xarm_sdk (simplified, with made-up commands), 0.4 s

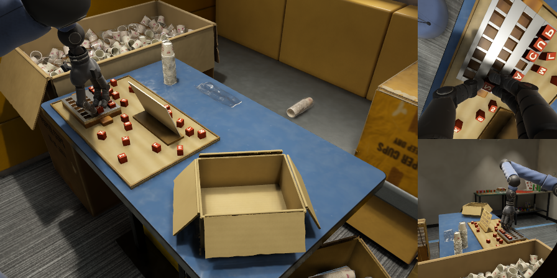R 536 -562 816, 6 -6 -100, 96 -25 8, 12, tips 0 -18 176, 15 12 176, -15 20 178. Base. Camera -432 -1117 1492, 77 13 -62, 16 -99 0
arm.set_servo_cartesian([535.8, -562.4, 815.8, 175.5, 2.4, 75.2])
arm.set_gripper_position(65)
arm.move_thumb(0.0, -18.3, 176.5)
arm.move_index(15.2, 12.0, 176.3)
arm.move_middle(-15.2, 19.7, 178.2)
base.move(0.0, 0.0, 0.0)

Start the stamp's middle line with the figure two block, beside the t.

arm.set_servo_cartesian([536.4, -562.3, 815.2, 175.6, 2.4, 75.3])
arm.set_gripper_position(61)
arm.move_thumb(0.0, -19.2, 176.4)
arm.move_index(15.2, 13.0, 176.2)
arm.move_middle(-15.2, 20.7, 178.2)
